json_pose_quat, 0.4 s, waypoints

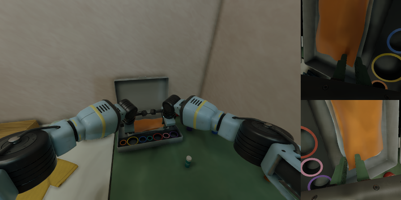R 740 -163 822, 38 3 -92, 92 9 38, 19. L 720 45 823, 38 3 -92, -92 -7 -38, 19. Base. Head -7 28. Camera 225 -11 1274, 88 -11 -47, -12 -99 0
{"right": {"position": [0.740, -0.163, 0.822], "rotation": [0.132, 0.661, 0.725, 0.142], "gripper": 0.019}, "left": {"position": [0.720, 0.045, 0.823], "rotation": [0.143, -0.718, 0.668, -0.133], "gripper": 0.019}, "base": [0.000, 0.000, 0.000], "head": [-0.125, 0.484]}

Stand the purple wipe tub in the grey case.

{"right": {"position": [0.729, -0.164, 0.828], "rotation": [0.132, 0.661, 0.725, 0.141], "gripper": 0.028}, "left": {"position": [0.710, 0.044, 0.828], "rotation": [0.144, -0.718, 0.668, -0.133], "gripper": 0.027}}
